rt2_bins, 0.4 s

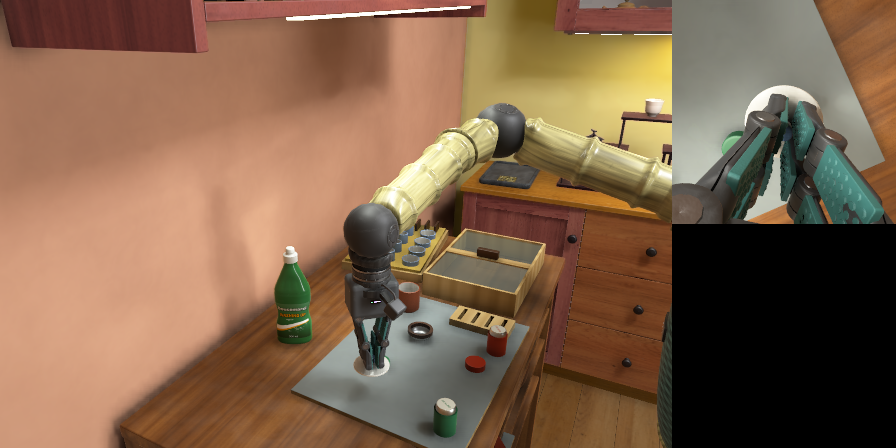R 616 259 843, -1 0 -100, 71 71 -1, 7. Camera 224 939 1408, 52 -77 -38, -83 -55 -2

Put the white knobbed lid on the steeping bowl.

0 164 69 136 129 128 124 243
